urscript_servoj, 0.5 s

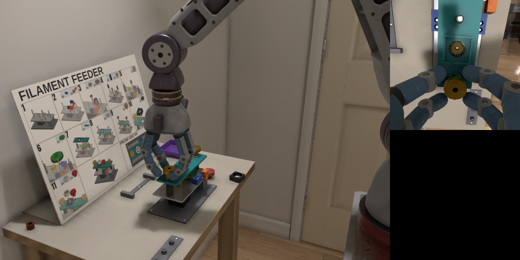R joints -16 21 112 0 47 -169, 762 139 116, 0 0 -100, -100 -9 0, 18, tips 19 -17 147, 18 17 147, -18 17 147, -18 -17 146. Torso joints 383. Base. Camera 396 762 495, 41 -83 -37, -90 -44 -1
servoj([-0.2872, 0.3624, 1.9624, 0.0039, 0.8141, -2.9473])
rq_move(218)
set_thumb([0.019, -0.017, 0.147])
set_index([0.018, 0.017, 0.147])
set_middle([-0.018, 0.017, 0.147])
set_ring([-0.018, -0.017, 0.146])
set_torso([0.383])
set_base([0.000, 0.000, 0.0000])

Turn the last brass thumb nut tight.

servoj([-0.2878, 0.3680, 1.9578, 0.0023, 0.8211, -2.8941])
rq_move(246)
set_thumb([0.019, -0.009, 0.147])
set_index([0.018, 0.009, 0.147])
set_middle([-0.018, 0.009, 0.147])
set_ring([-0.018, -0.012, 0.146])
set_base([0.000, 0.000, 0.0001])
